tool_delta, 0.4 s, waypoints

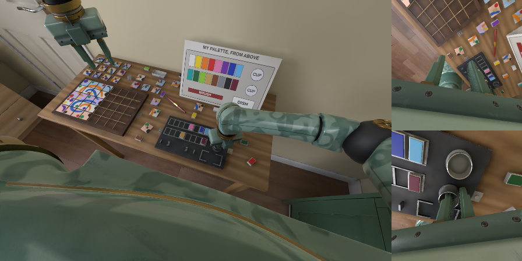R 104 554 224, 1 100 1, 98 -1 21, 13. L -284 286 383, 0 100 -1, 93 0 37, 44. Base. Camera 583, 0 88 47, 100 0 0

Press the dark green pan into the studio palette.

R500500492500499500501 L500500499 B500500500
